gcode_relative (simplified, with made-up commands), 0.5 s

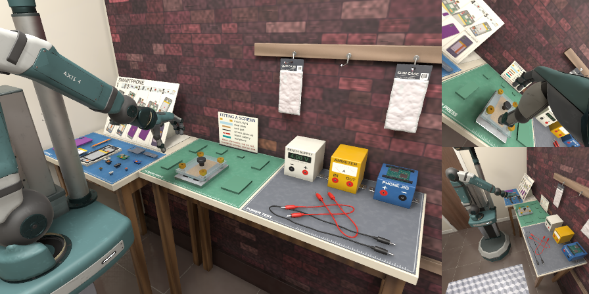R 20 467 162, -2 34 -94, -5 94 34, 73, tips 15 3 124, 24 90 125, 7 90 125. Base. Camera 674 -134 533, -54 73 -42, 81 58 -4

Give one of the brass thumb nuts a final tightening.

M2
